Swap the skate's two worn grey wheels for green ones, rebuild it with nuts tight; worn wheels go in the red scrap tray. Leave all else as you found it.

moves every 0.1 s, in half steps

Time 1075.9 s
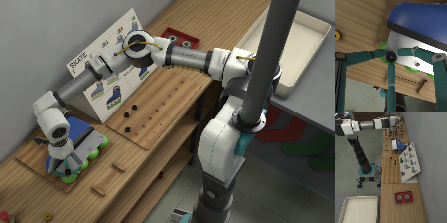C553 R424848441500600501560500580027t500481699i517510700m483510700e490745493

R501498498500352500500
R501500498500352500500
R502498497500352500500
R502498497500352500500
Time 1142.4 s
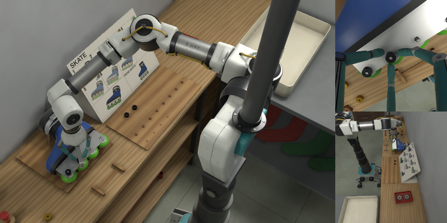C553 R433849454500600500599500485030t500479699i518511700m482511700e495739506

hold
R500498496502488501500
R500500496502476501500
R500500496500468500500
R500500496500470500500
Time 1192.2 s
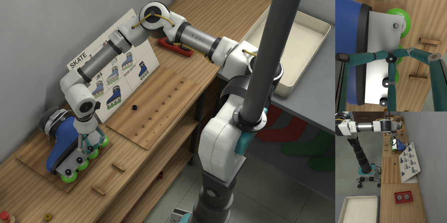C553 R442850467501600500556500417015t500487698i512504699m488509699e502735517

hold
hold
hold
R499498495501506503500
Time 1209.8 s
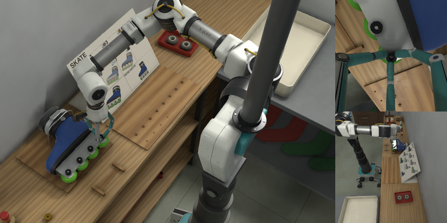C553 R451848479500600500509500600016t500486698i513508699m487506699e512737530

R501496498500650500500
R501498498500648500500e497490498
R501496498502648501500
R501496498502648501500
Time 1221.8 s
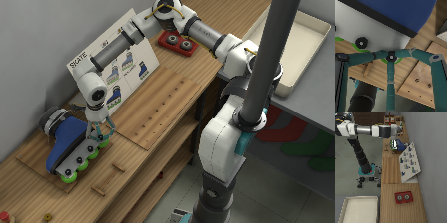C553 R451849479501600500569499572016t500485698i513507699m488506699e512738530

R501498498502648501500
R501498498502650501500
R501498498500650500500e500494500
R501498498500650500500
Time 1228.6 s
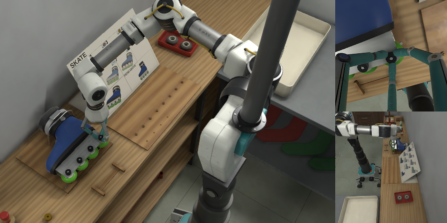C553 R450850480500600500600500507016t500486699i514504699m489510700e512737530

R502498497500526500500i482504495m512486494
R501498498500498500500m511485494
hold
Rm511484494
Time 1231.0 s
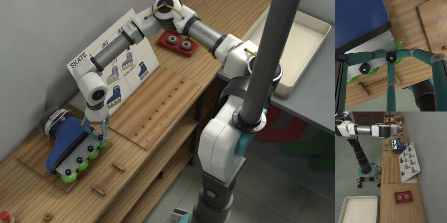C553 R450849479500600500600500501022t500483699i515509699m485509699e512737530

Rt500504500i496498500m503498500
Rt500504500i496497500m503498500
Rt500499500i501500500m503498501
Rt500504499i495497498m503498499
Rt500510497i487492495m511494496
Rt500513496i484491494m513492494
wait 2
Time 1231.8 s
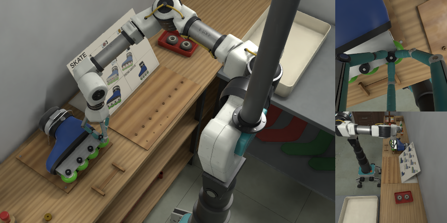C553 R450849479500600500600500501016t500486699i512508699m488508699e512737530

R501498498502518501500i486491494
R501500498502534501500
R501500498500544500500
R501500498500546500500
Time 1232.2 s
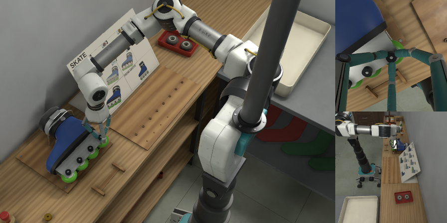C553 R450849479500600500598500483016t500486699i514506699m489509699e512737530

R501500498500540500500t500512496i483492494m512489495
R501498498500532500500t500514495i480492493m513487494
R501498498500524500500t500515494i477492491m515486492
R503498499500522500500t500516494i476492491m516488492
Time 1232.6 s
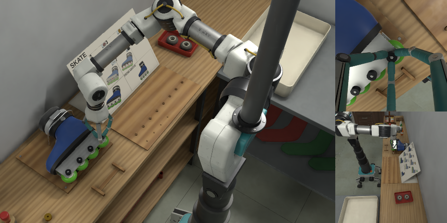C553 R450849479500600500593500464015t500487699i515505699m489507698e512737530

R503498499501522498500i476493491
R503498499501522498500i475493491m515488493
R503498499501518498500
R503498499500512500500
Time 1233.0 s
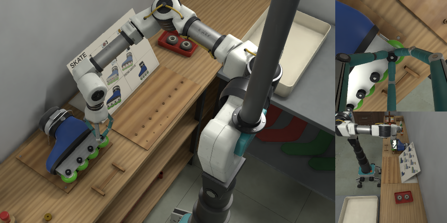C553 R450849479500600500589500454015t500487699i515505699m490508698e512737530

R505498499500510500500i474495491m514486493
R504498498500508500500
R504498498500508500500
R503498495500508500500i476496491m518484491
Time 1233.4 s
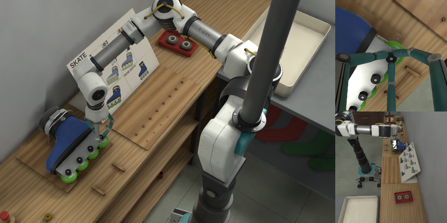C553 R450849480500600500586500449015t500487699i512505699m487508699e512737530

R501498494500512500500
R501498494500516500500i477498492m517484492
R501498494500520500500
R501498494500522500500i476499492
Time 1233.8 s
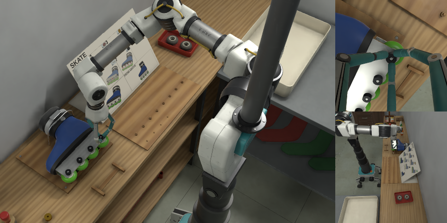C553 R450850480500600500581500441015t500487698i512504699m488509699e512737530

R501498494500522500500
R501498494500522500500t501514495i475500491m516482491
R501498494500522500500e495492497
R501498494500520500500i474502491m515480491
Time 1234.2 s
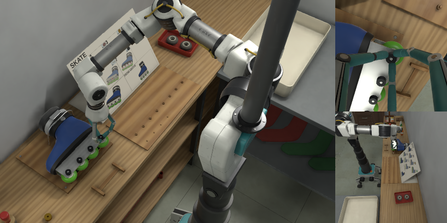C553 R451850480500600500572500431015t500487698i512504699m488510699e512736530

R501498494500516500500
R500498493500512500500
R500498493500510500500i475502492m515478491
R500498493500508500500
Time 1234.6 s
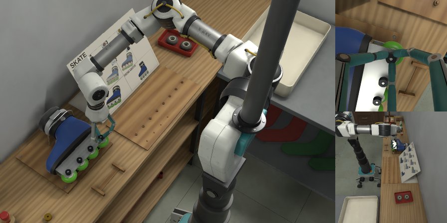C553 R451850480500600500567500426015t500487698i512504699m488509699e512735529

R500498493500508500500
R500498493500508500500
Rm515477491
hold
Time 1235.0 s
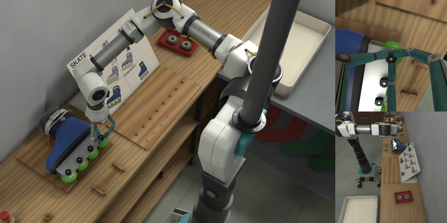C553 R451850480500600500564500423015t500487698i512504699m487509699e512735529

hold
R500498493500506500500
R500498493500512500500
R500498493500518500500
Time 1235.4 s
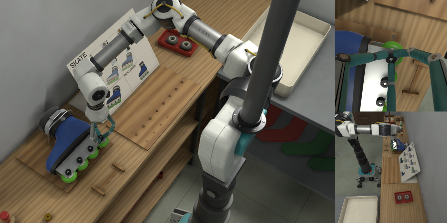C553 R451850480500600501561500421015t500487698i512504699m487508699e511735529

R500498493499518502500
R500498493499514502500
hold
hold
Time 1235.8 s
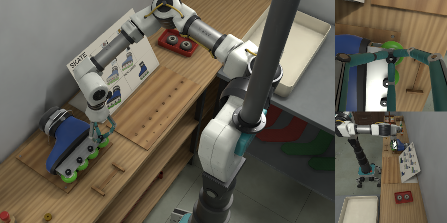C553 R451850480500600500555500417015t500487698i512504699m487508699e512735529

hold
R499498495500506500500
R499498495500512500500
R499498495500518500500
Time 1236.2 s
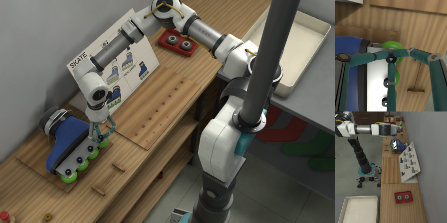C553 R451850480500600500552500415015t500487698i512504699m487509699e512735529

R500498493500518500500
R500498493500514500500
hold
hold
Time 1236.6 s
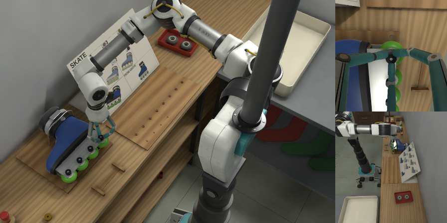C553 R451850480500600500546500411015t500487698i512503699m487509699e511735529

hold
R499496495t500510497i484497495m512483493
R499494495t500503499i494501499m504494498
Rt500499500i500501500m499500500
Ri500502500m498501500
Rt500499500i500502500m498501500
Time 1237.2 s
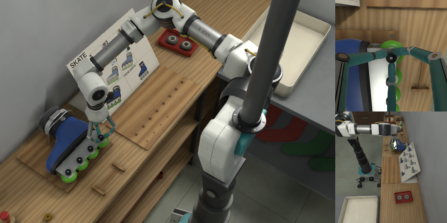C553 R450849480500600500546500411020t500485699i516503699m486510699e511735529

Rt500498500i500502500m498501500
Rt500494500i504505500m495502500
Rt500492500i506509500m495502500
Rm496501500
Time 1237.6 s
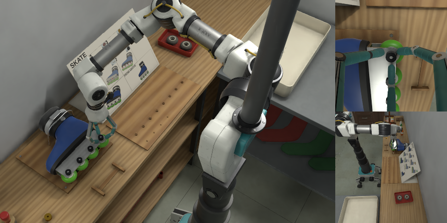C553 R450849479500600500546500411033t500477699i520510699m481512699e511735529

Ri502504500
Rm499500500
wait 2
R502482497t500494500i505503500m494503500
R503464495t500488500i510506500m489506500
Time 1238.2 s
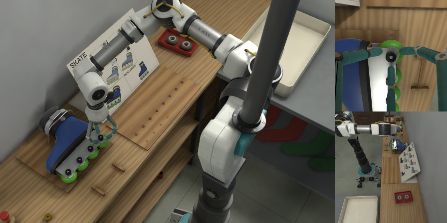C553 R451848479500600500546500411043t500472699i524514699m476514699e512734529

R508444491
R517432487
R530424478
R542416469
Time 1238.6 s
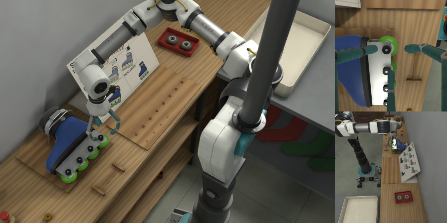C553 R454836477499600500546500411060t500464699i531518699m469518699e514728531

R554406460
R562396455
R562396455
R558404458
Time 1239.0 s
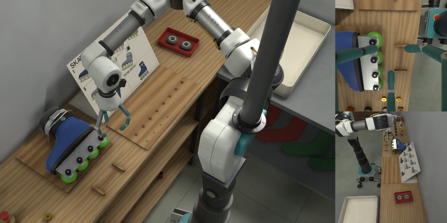C553 R464819471499600500546501411060t500464699i531518699m469518699e519716532

R543426467
R532448475
R515472486
R507486492
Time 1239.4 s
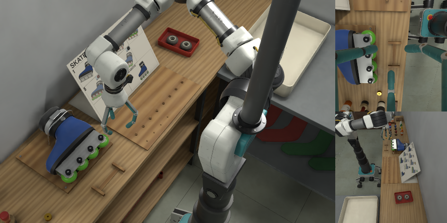C553 R469811467500600500546501411060t500464699i531518699m469518699e522710532

hold
hold
hold
hold
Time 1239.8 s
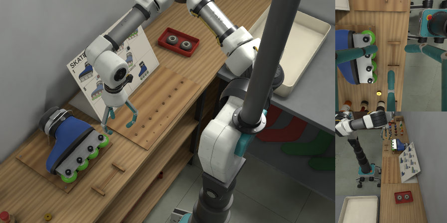C553 R469810467500600500546500411060t500464699i531518699m469518699e522710532

hold
hold
hold
hold
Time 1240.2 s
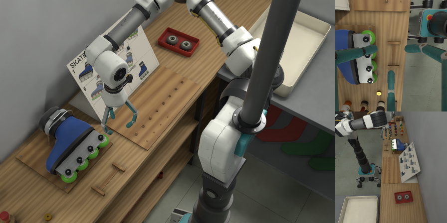C553 R469810467500600500546500411060t500464699i531518699m469518699e522710532

done
